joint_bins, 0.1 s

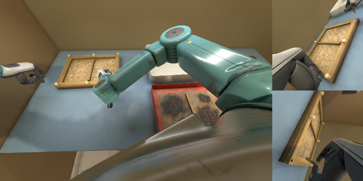R joints 87 14 -108 110 15 -102 50, 518 -81 103, 47 -65 -60, 83 55 5, 4, tips 18 32 107, 18 59 108, 6 45 63. L joints 83 47 -77 72 102 -52 -34, 620 254 118, 5 -7 -100, -64 76 -8, 0, tips 21 -44 80, 17 -46 124, 6 -44 75. Torso joints 292. Base. Head -26 57. Camera 137 -30 513, 49 -23 -84, -44 -90 0

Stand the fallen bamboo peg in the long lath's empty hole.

128 123 121 123 123 123 124 0 128 128 128 128 128 128 128 128 128 128 128 128 128 128 128 128 0 128 128 128 128 128 128 128 128 128 128 128 128 128 128 128
